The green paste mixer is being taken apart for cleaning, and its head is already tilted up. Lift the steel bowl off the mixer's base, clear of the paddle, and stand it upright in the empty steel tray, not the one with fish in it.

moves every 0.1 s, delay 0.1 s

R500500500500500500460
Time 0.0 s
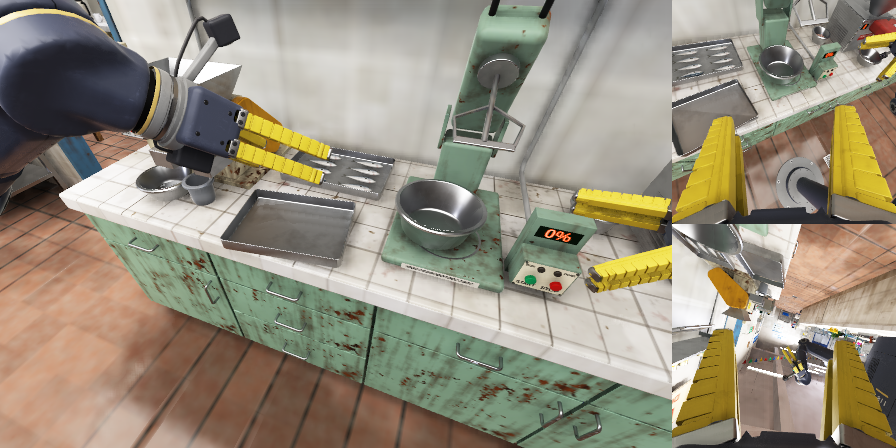C542 R593576327413536535472522407110e644621252 L486549338563561547572477434110e374554327

R499503504501500497460
R499507512502500493460
R498511520504499489500
R498515527506499485460
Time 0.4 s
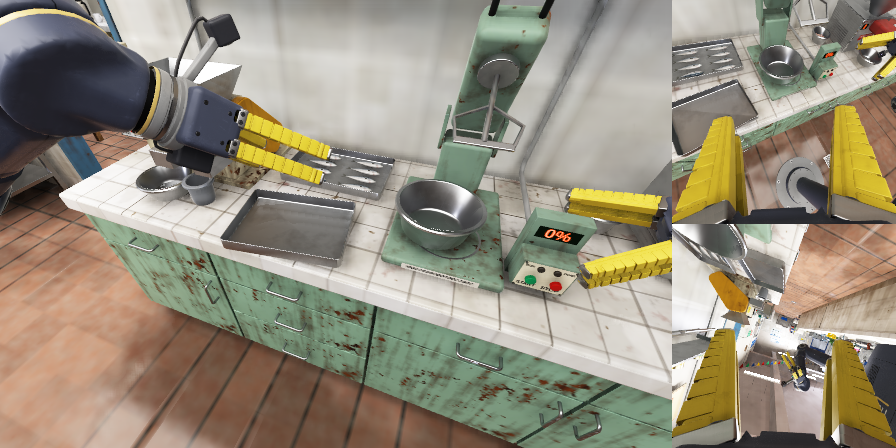C542 R592578331416541535474525407103e646619253 L486549338563562547572477434110e374554327

R497517531506499482463
R498518532506500481500e508479518
R498519531507500481500e505482519
R497519531507499481500e503484519
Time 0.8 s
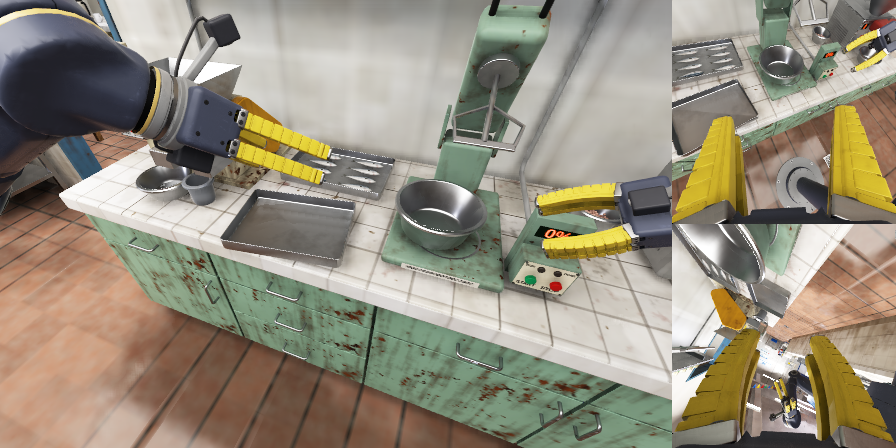C542 R591585344428558538484539409061e650610259 L486549338563562547572477434110e374554327

R497519531507499481500e502484520
R497520531507500481500e500486520
R497521530507500481500e498489519
R496521530507500481500e496491520
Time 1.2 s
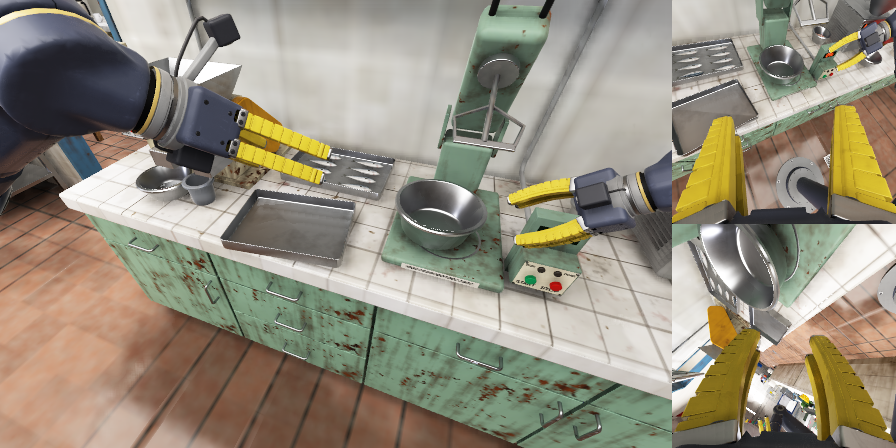C542 R590594357445572543498550414061e651603268 L486549338563562547572477434110e374554327

R496522529507499481500e494492520
R496522528507499481500e493495519
R496522526507500482500
R496521523506500484500
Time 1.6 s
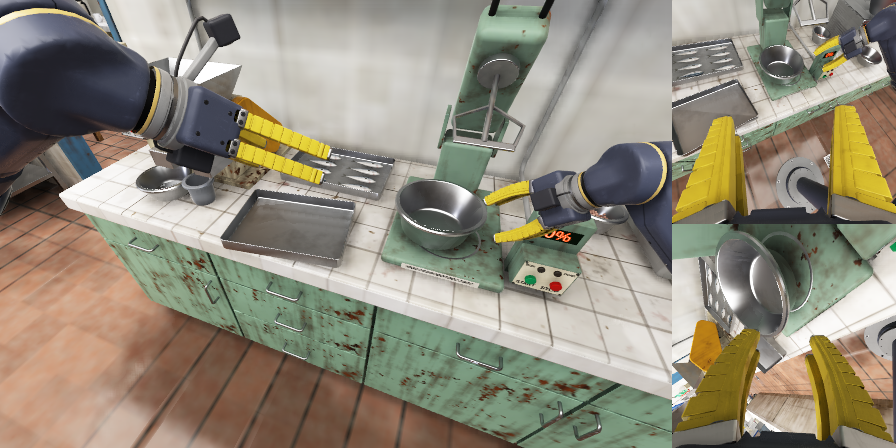C542 R588603369465580549515556419061e648600276 L486549338563562547572477434110e374554327

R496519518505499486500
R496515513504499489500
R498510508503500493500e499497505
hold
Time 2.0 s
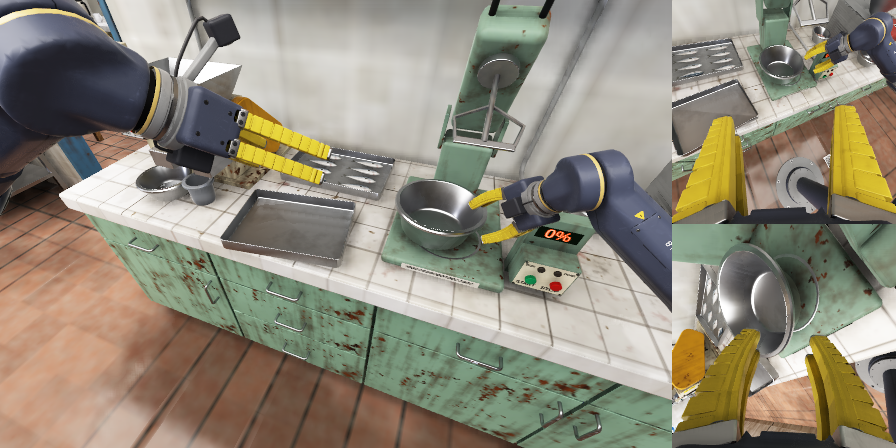C542 R587610376479582554525558422061e645599281 L486549338563562547572477434110e374554327

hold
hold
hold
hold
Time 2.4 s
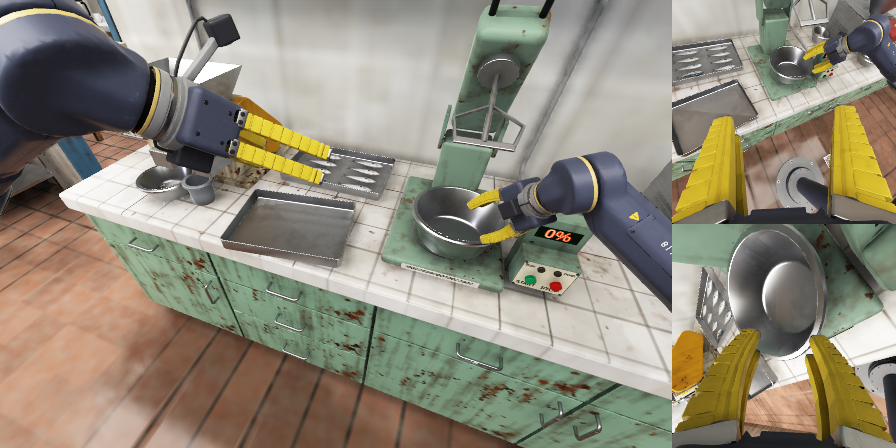C542 R587611377481581555527558423061e646599282 L486549338563562547572477434110e374554327

hold
R501511503
R502523506
R502532509
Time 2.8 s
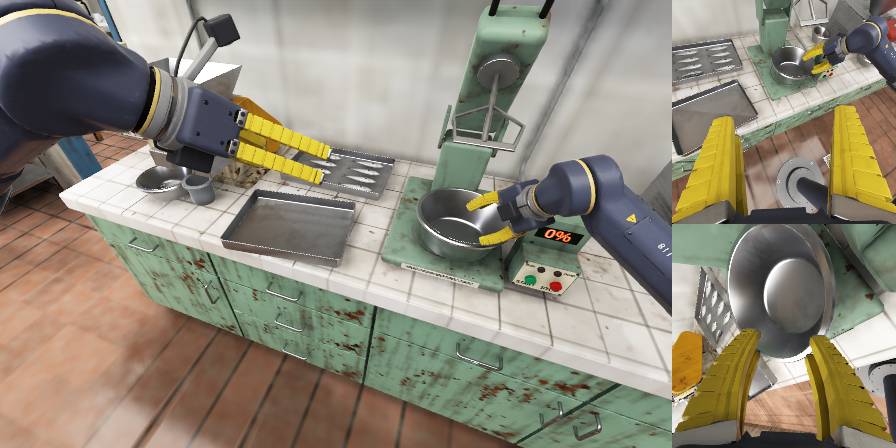C542 R587614377481581555527558423061e645599281 L486549338563561547572477434110e374554327

R501535511500500500481
R499536511e488519499
R498531511500500500460
R498520508500500500460
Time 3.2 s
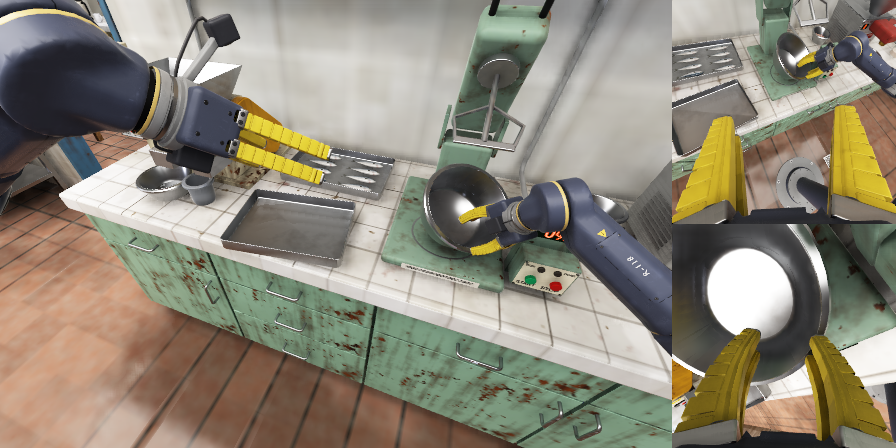C542 R587628382481582554527557423059e642606280 L486549338563562547572477434110e374554327

R498513506501500500460e497503501
R499508504501501500460
R500503501500501500470
hold
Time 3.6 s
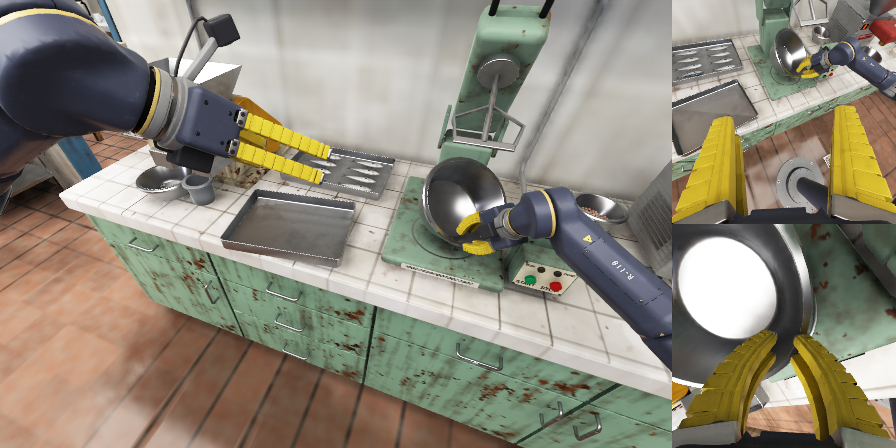C542 R587633384481582555526558423015e640608281 L486549338563561547572477434110e374554327

hold
hold
hold
hold
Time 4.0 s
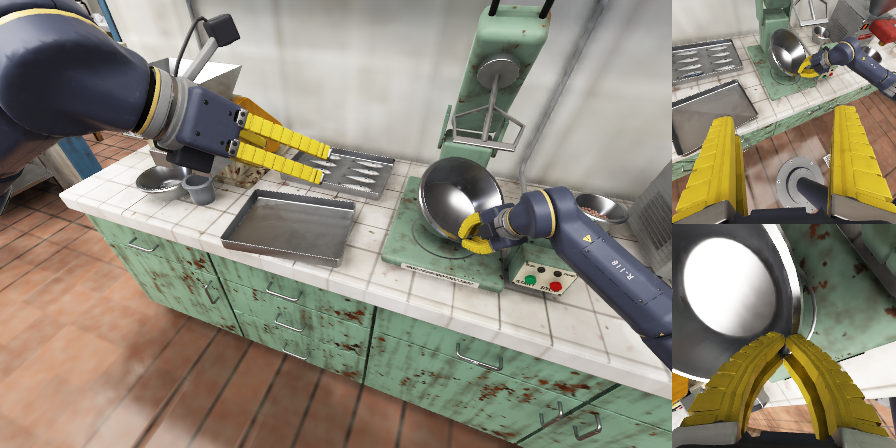C542 R587632384482582554526558422000e640608281 L486549338563561547572477434110e374554327

R500498503501499500500
R499494506502499501500
R497490510502499501500
R495488513502499501500
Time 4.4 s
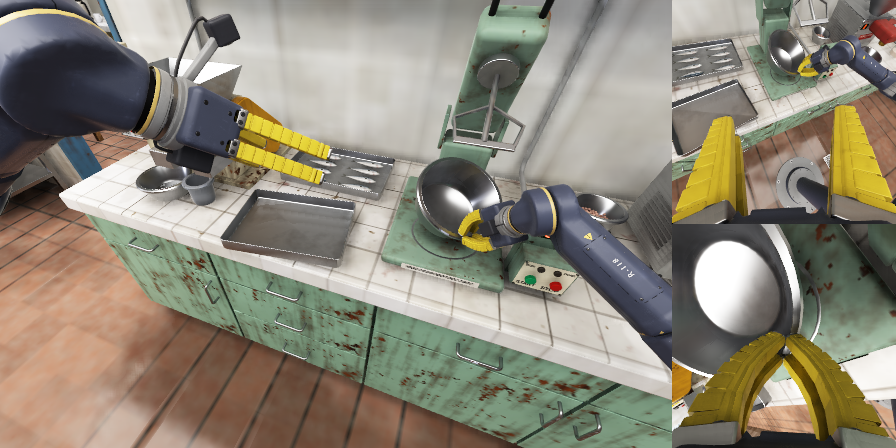C542 R586631385481581556526559424000e640608281 L486549338563561547572477434110e374554327

R494488517503499501500
R494489519504499501500
R494492518503499501500
R496491517503499501540
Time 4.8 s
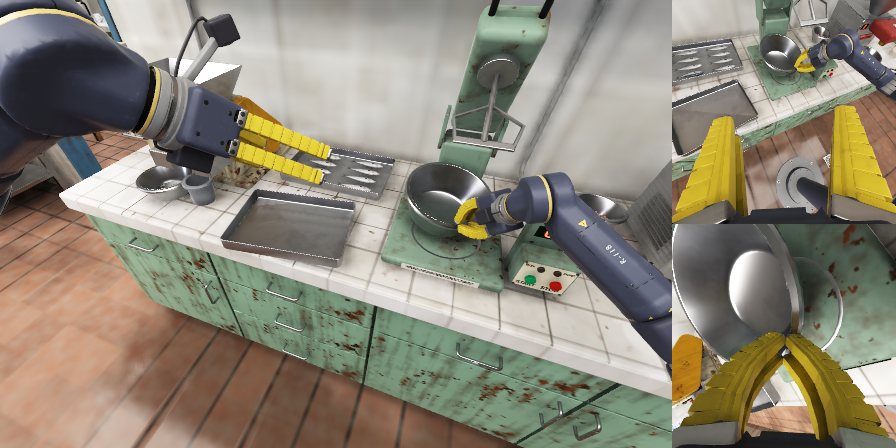C542 R584626392479578559527562427000e638607286 L486549338563561547572477434110e374554327

R501489508502500501540
R508486499501501501540
R516485495500501500540
R520487495499500500540e510492493
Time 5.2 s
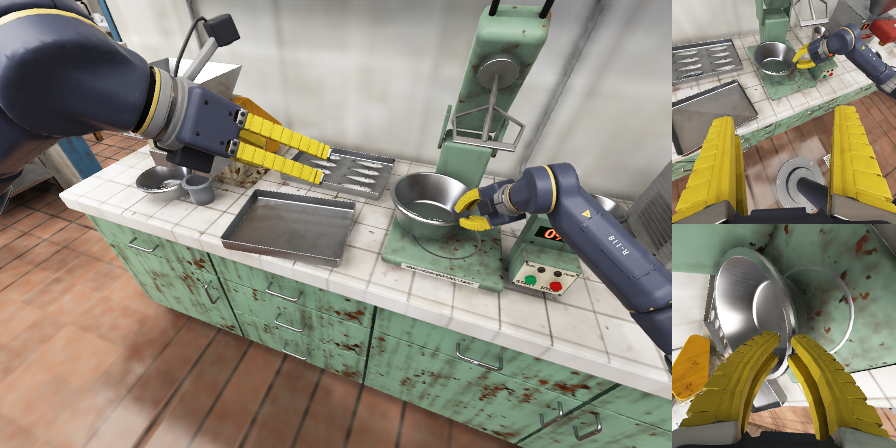C542 R586621394478577560526564428019e637605288 L486549338563561547572477434110e374554327

R521491496499500500534
R517495498
R509497499
R503499500500501500500
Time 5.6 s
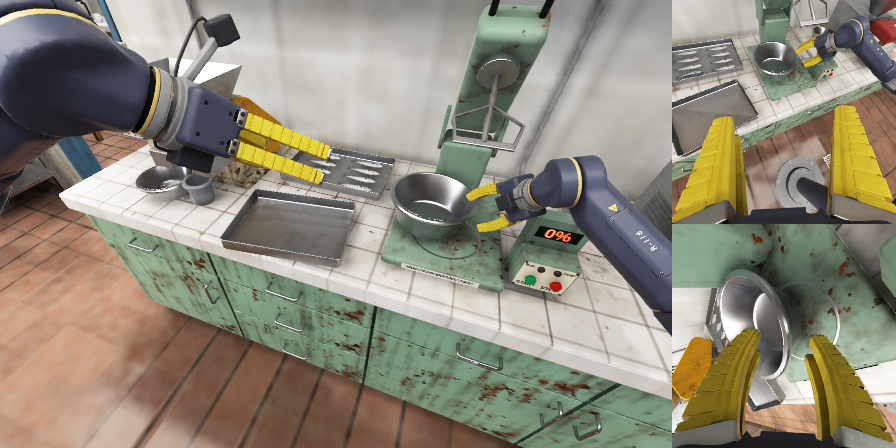C542 R593617393478577559526563427060e641602285 L486549338563561547572477434110e374554327

hold
hold
R490502495500498499500
R481506492499496499500
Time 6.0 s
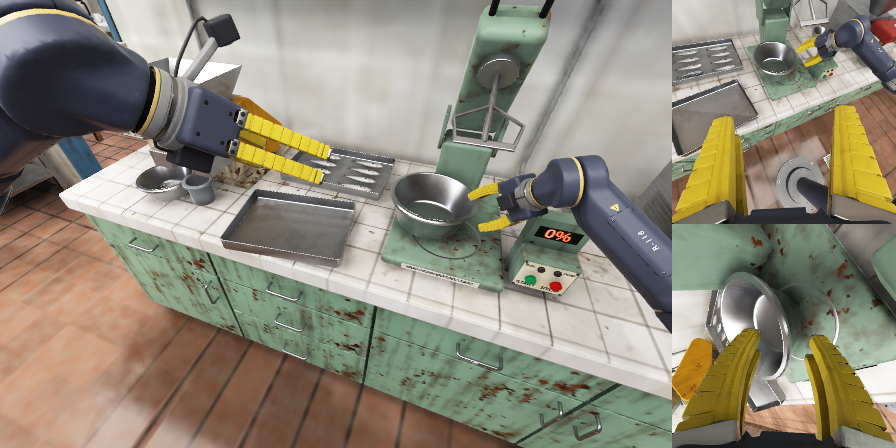C542 R594617393479577560525563427060e642601285 L486549338563562547572477434110e374554327

R479518500499495499500
R484528512499495499481
R488530516499496499500
R491525515499498500460e484513508
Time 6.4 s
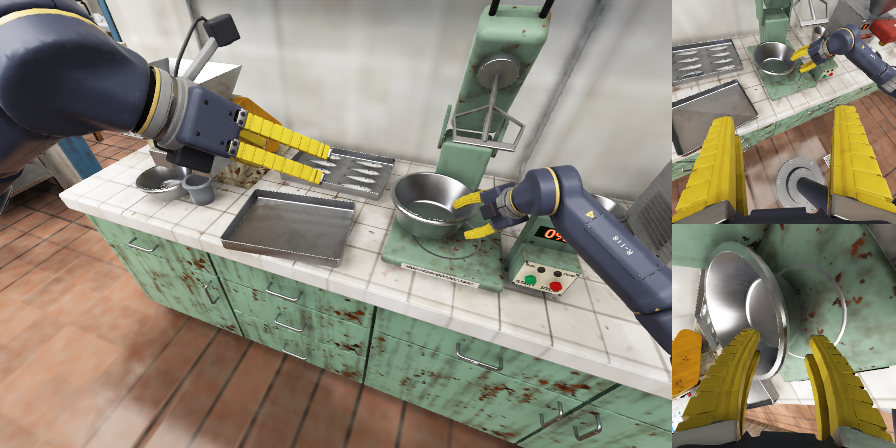C542 R586626394476579557532562428060e638604287 L486549338563562547572477434110e374554327

R495518511500499500460
R497513508500500500460
R499506504500500500460
R499502501500500500460
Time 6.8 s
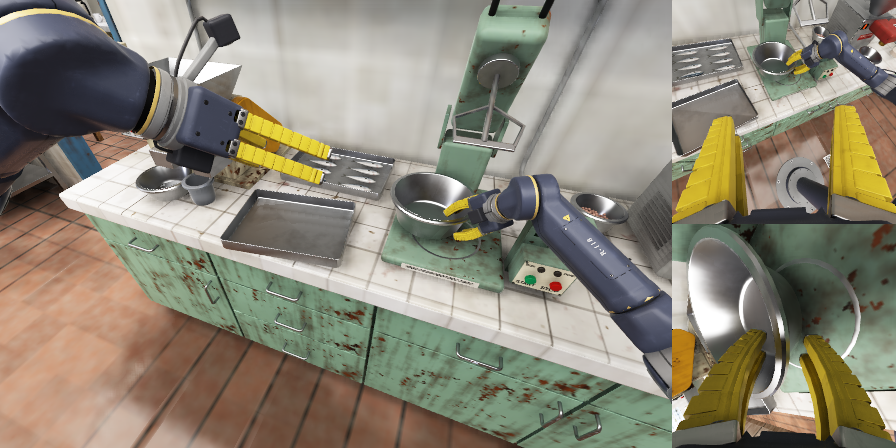C542 R583633399475579556532561428040e633608290 L486549338563562547572477434110e374554327

R500500500501500500467
hold
hold
hold
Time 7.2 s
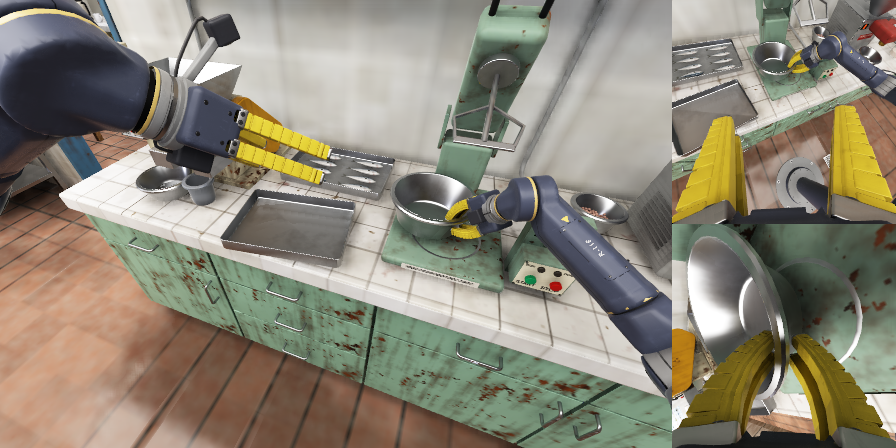C542 R583633399475579556533562428015e633609290 L486549338563561547572477434110e374554327

hold
hold
R500500500500500500500
hold
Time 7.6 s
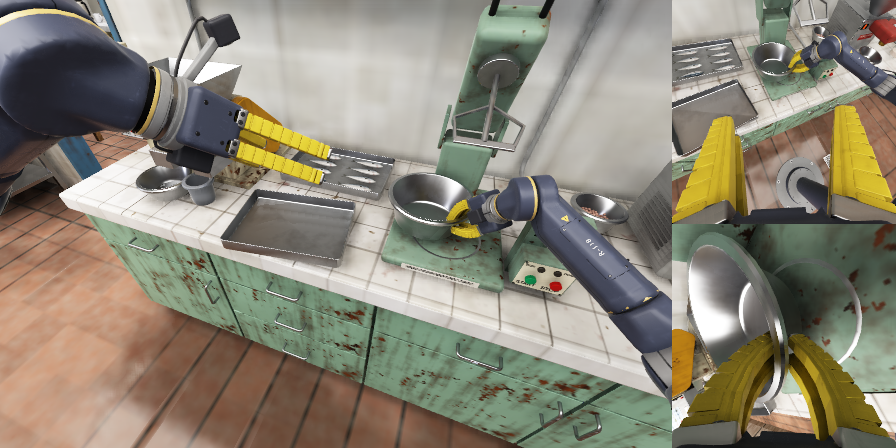C542 R583633399475579556533561428004e633609290 L486549338563562547572477434110e374554327

R500496498
R500490495501501501500
R498482488502501501500
R496476480503500501500
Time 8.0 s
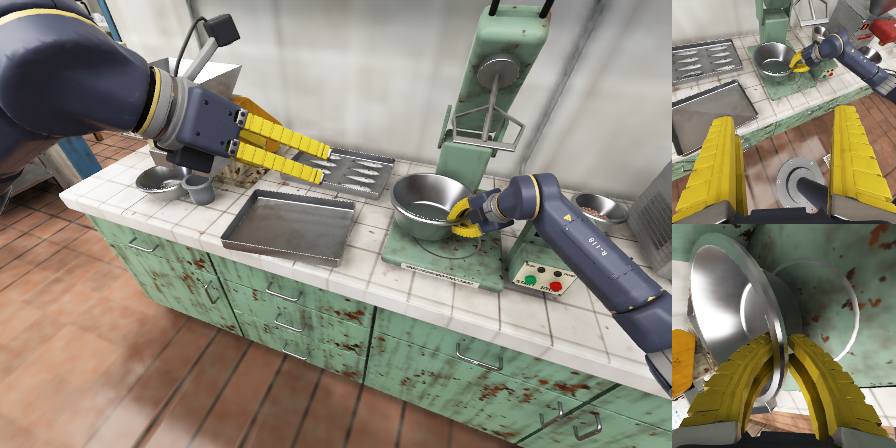C542 R583632398476579556532561427004e634608290 L486549338563562547572477434110e374554327

R495475475
R496480476e511497488
R497487483
R498495492
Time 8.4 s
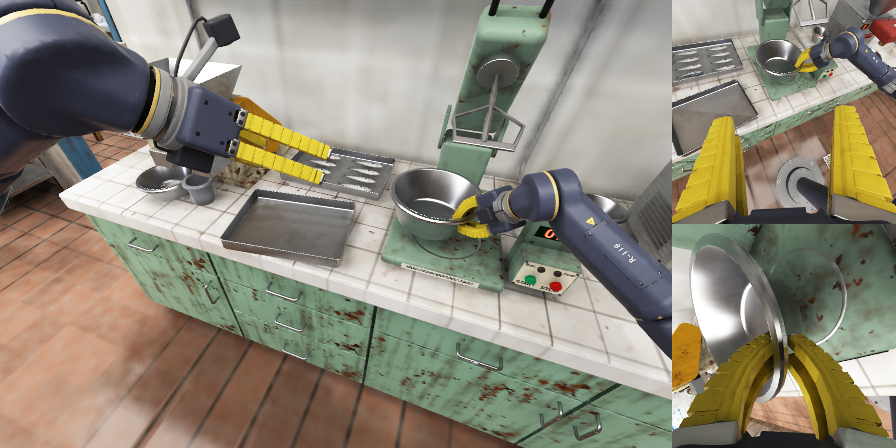C542 R581622387476578558532562429004e639605285 L486549338563561547572477434110e374554327

hold
hold
R500499500501500501500
R495498496
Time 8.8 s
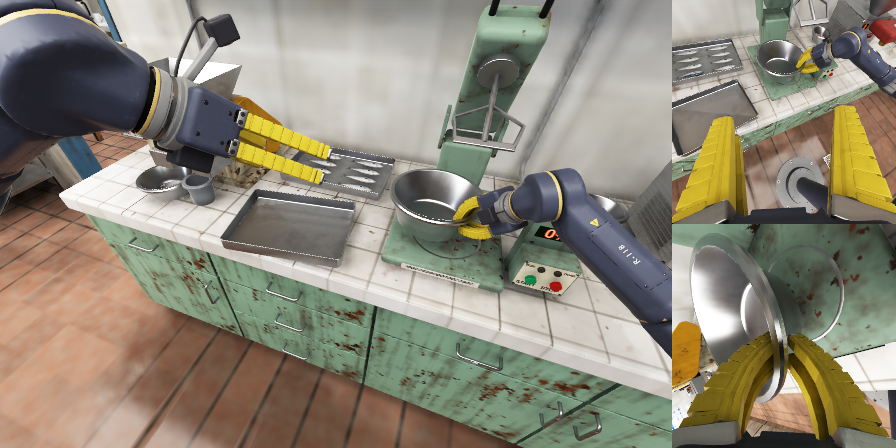C542 R581621386475578557532562428004e640605285 L486549338563561547572477434110e374554327

R486496490502499501500
R474495487502498501500
R463495489501497501500
R453495495501496501500
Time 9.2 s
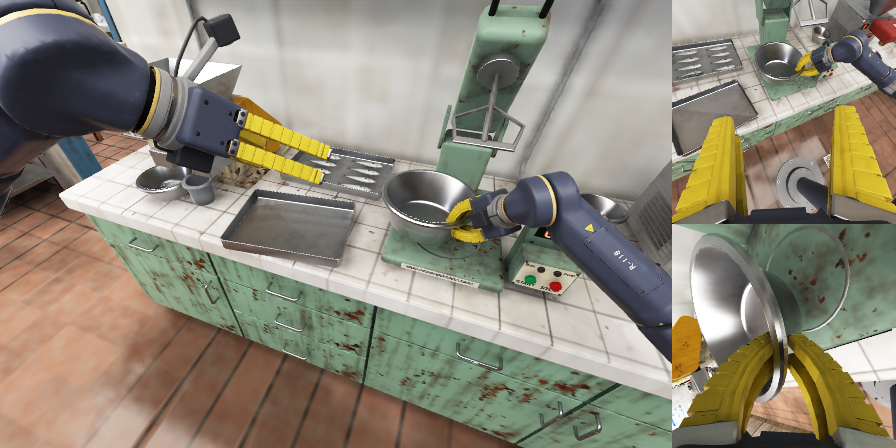C542 R573620382474578558533563430004e639606285 L486549338563562547572477434110e374554327

R447495500501496501500e480496527
R445495504501495501500e480488532
R446496508501495501500e477487533
R446497511501494501500e473488533
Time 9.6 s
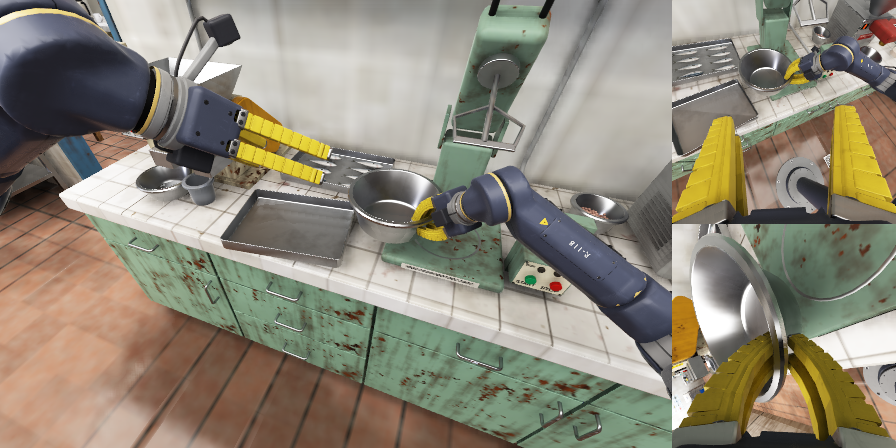C542 R551619383471578556537563432004e631603296 L486549338563562547572477434110e374554327

R446497513501494501500e470489532
R447497514502495501500e469487531
R447497515502495501500e467487530
R447497516501495502500e463489528
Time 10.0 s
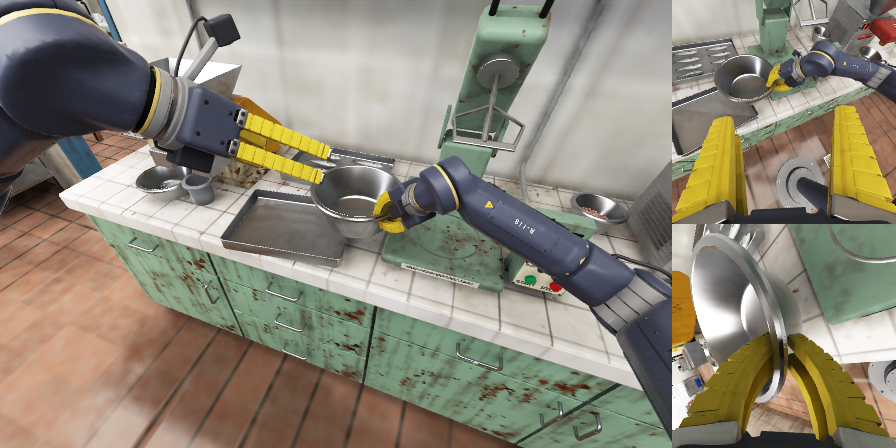C542 R528618389467578554542563435004e619597310 L486549338563562547572477434110e374554327

R447497516501495502500e463486527
R448499516502495501500
R448503516502495501500e459490521
R450511515501496501500e459494518
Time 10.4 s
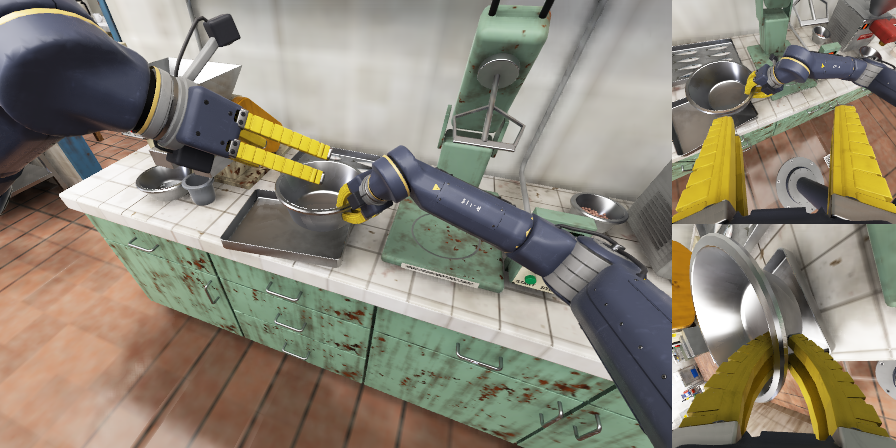C542 R505618396463578551547563438004e602591322 L486549338563562547572477434110e374554327

R454520514501497501500
R463529510502497502500
R476535506
R489533503501500501500
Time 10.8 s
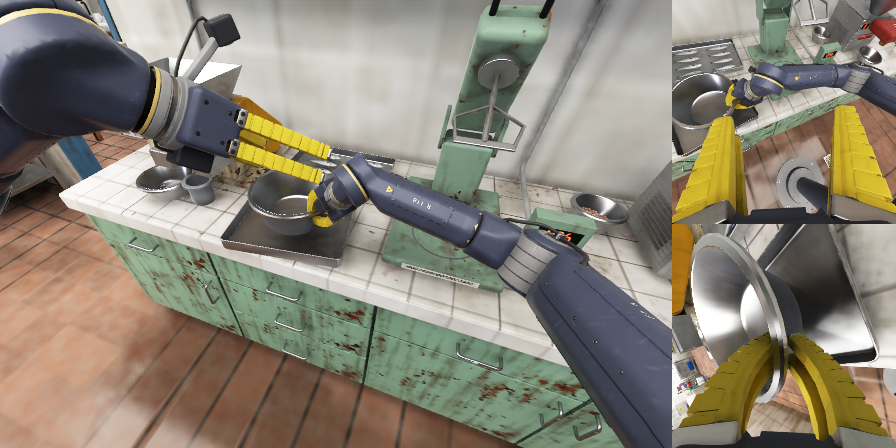C542 R487628401460577549550563441004e586592328 L486549338563562547572477434110e375554327

R495527501
R499520501
R501514500
R501507500
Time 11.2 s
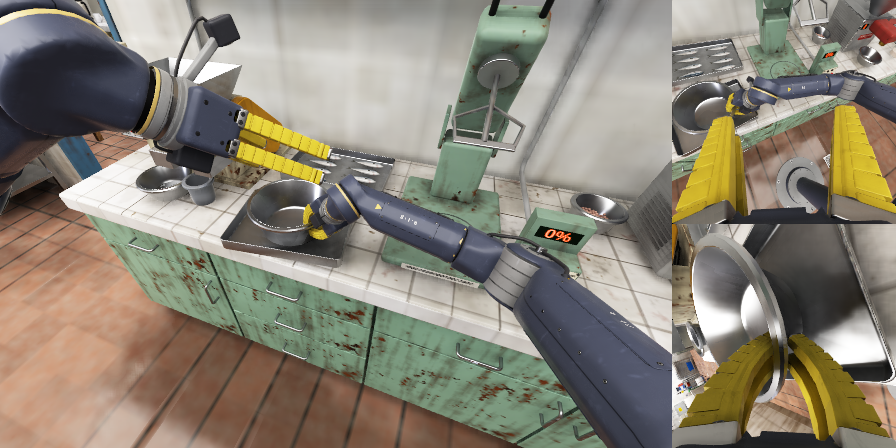C542 R485639401460577549549563440004e581598326 L486549338563562547572477434110e374554327

hold
hold
R500501500500500500526
hold
hold
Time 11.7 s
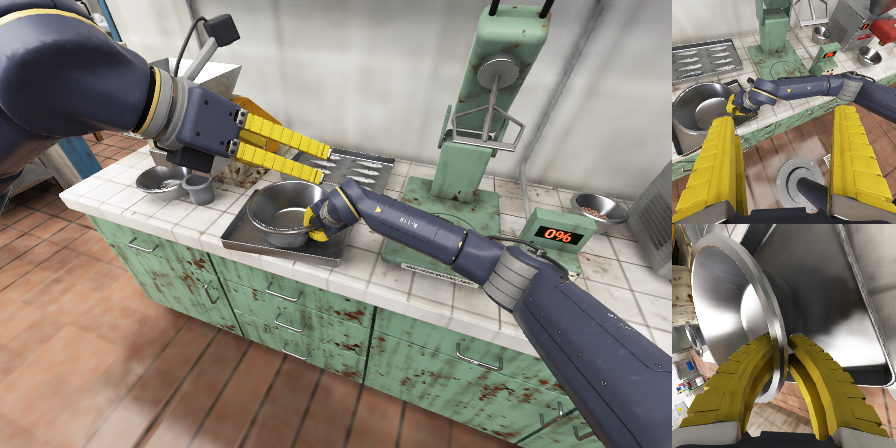C542 R485640402460577549549563440004e581599325 L486549338563561547572477434110e374554327

hold
hold
hold
R501499499
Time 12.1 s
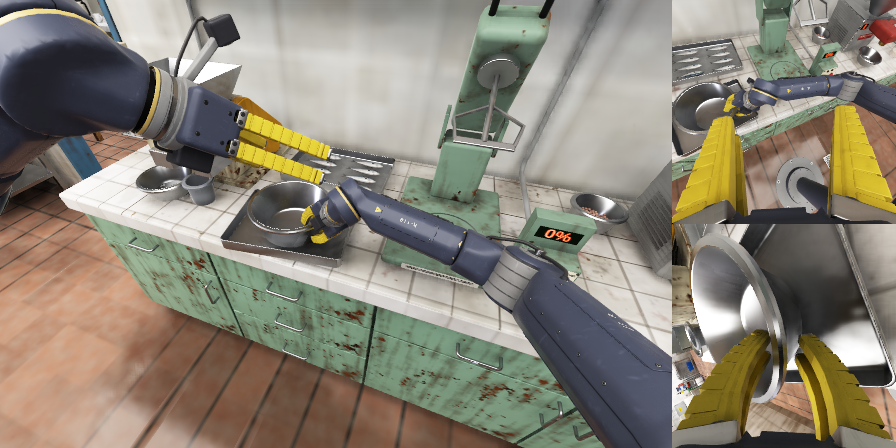C542 R485640402460577549549563440033e581600325 L486549338563561547572477434110e374554327

R503491496
R507480491500500500540
R512468484500500500540e520487501
R517460478500500500540
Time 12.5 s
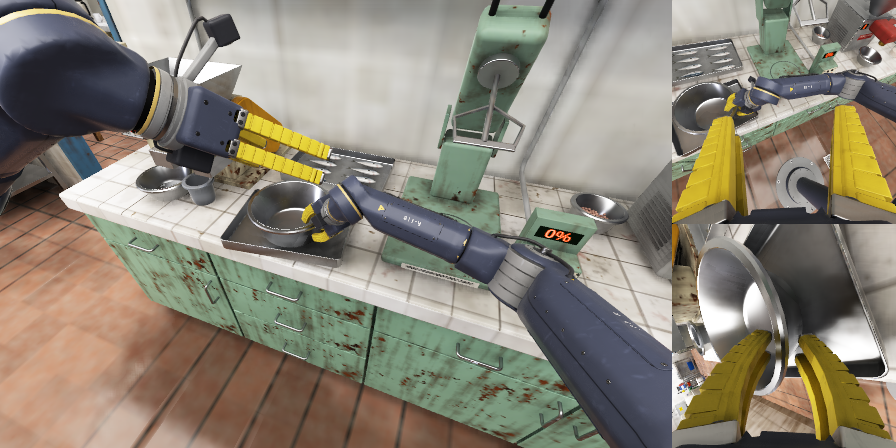C542 R486637400460577550549564441033e584598326 L486549338563561547572477434110e374554327

R520458472500500500540
R521459469499500500540
R520466470499500500540
R518474474499500500536
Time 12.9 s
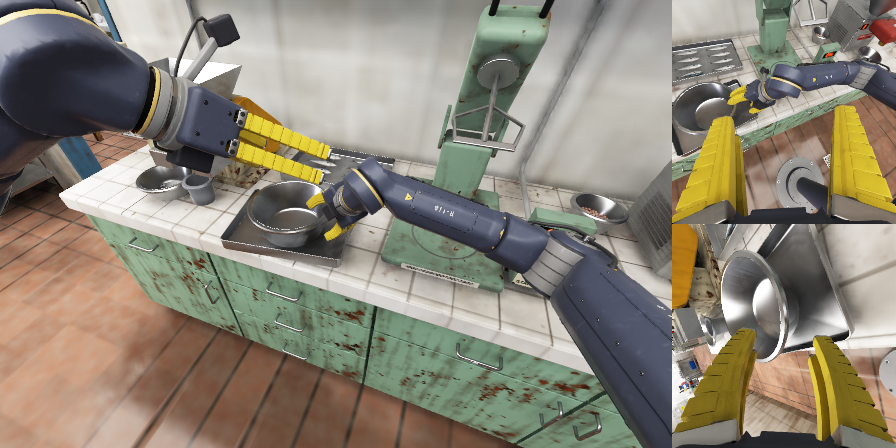C542 R495619388460577550549564441074e596589325 L486549338563561547572477434110e374554327

R511486484
R504495494
hold
hold
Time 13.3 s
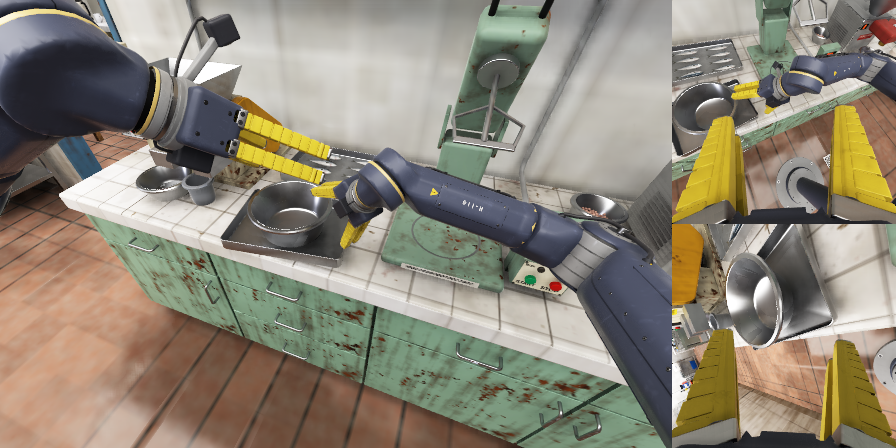C542 R499611381460577550549564440110e603585324 L486549338563561547572477434110e374554327

R500500500
hold
hold
hold
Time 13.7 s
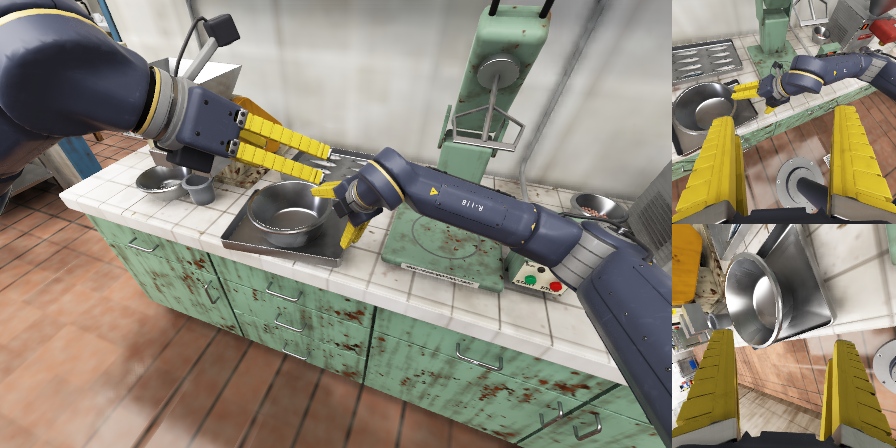C542 R499612381460577550549564440110e603585324 L486549338563561547572477434110e374554327

hold
hold
hold
hold
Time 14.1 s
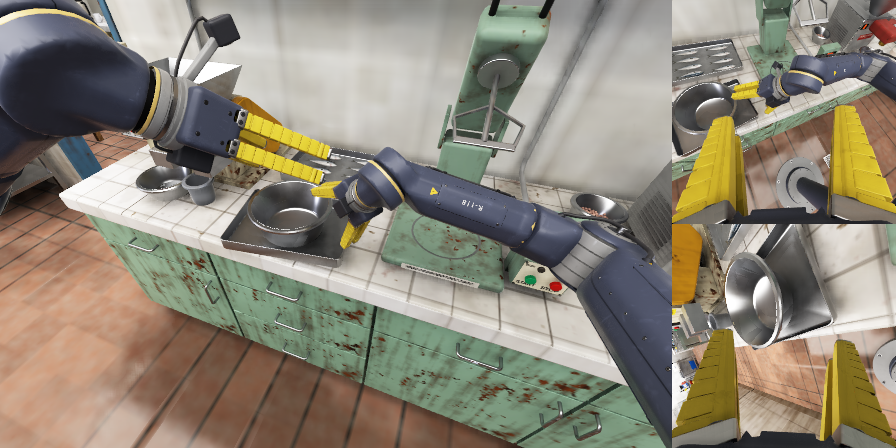C542 R499612381460577550549564440110e603585324 L486549338563561547572477434110e374554327

done
